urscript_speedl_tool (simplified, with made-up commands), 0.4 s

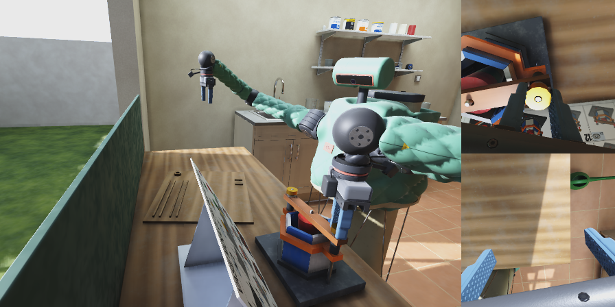R -125 169 1402, 0 100 0, -38 0 92, 110. L 237 312 452, 0 100 0, -9 0 -100, 27. Camera 1344, 1 32 95, 100 -3 0

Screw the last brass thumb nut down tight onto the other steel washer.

right: speedl(in_tool([0.000, 0.000, 0.000, 0.00, 0.00, 0.00]), a=5)
right: rq_move(0)
left: speedl(in_tool([0.000, 0.000, 0.000, 0.00, 0.00, 0.00]), a=5)
left: rq_move(169)
